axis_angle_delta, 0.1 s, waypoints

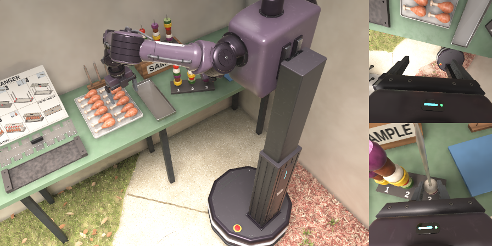R 486 -78 80, 67 -22 -71, -31 -95 0, 34. L 452 430 293, 0 0 -100, 0 -100 0, 110. Base. Camera -533 803 1245, 54 -37 -76, -63 -77 -7

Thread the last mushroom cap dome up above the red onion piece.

right position: -0.1 0.0 -0.1; rotation: -0.91 0.39 0.10 0.2; gripper: 5.3
left position: 0.0 0.0 0.0; rotation: 0.67 -0.74 0.06 0.1
base: 0.0 0.0 0.0
